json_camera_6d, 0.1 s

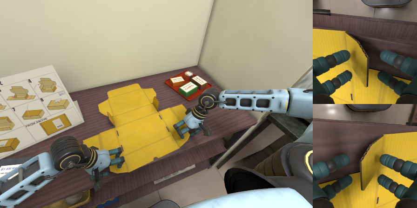R 128 143 615, -31 74 59, -85 6 -52, 40, tips 19 -29 113, 19 28 112, -19 28 112, -19 -28 112. L -169 247 521, 31 53 79, -86 52 -2, 40, tips 19 28 113, 19 -28 112, -19 -28 112, -19 28 112. Base. Camera 574, 0 -68 -74
{"right": {"position": [0.128, 0.143, 0.615], "rotation": [0.426, 0.668, -0.610, -0.850, 0.063, -0.524], "gripper": 0.040, "thumb": [0.019, -0.029, 0.113], "index": [0.019, 0.028, 0.112], "middle": [-0.019, 0.028, 0.112], "ring": [-0.019, -0.028, 0.112]}, "left": {"position": [-0.169, 0.247, 0.521], "rotation": [0.418, 0.669, -0.615, -0.856, 0.517, -0.018], "gripper": 0.040, "thumb": [0.019, 0.028, 0.113], "index": [0.019, -0.028, 0.112], "middle": [-0.019, -0.028, 0.112], "ring": [-0.019, 0.028, 0.112]}, "base": [0.000, 0.000, 0.000]}

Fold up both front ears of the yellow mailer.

{"right": {"position": [0.110, 0.149, 0.609], "rotation": [0.426, 0.668, -0.610, -0.849, 0.063, -0.524], "gripper": 0.040, "thumb": [0.019, -0.029, 0.113], "index": [0.019, 0.029, 0.112], "middle": [-0.019, 0.029, 0.112], "ring": [-0.019, -0.028, 0.112]}, "left": {"position": [-0.153, 0.240, 0.526], "rotation": [0.417, 0.670, -0.614, -0.856, 0.517, -0.017], "gripper": 0.040, "thumb": [0.019, 0.029, 0.113], "index": [0.019, -0.028, 0.113], "middle": [-0.019, -0.028, 0.113], "ring": [-0.019, 0.028, 0.112]}, "base": [0.000, 0.000, 0.000]}
